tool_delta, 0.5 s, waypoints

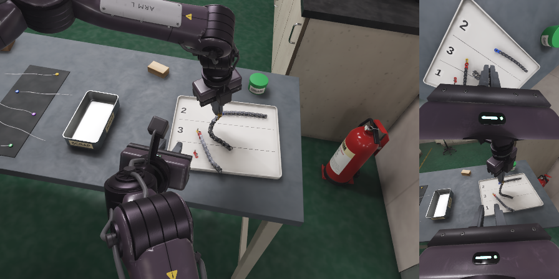R -37 505 359, 17 55 82, 98 -1 -20, 22. L 71 613 568, 11 98 14, 88 -16 45, 2. Camera 688, 6 80 60, 100 -8 0

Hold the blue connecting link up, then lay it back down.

R499500500500501499500 L557479555518501502498
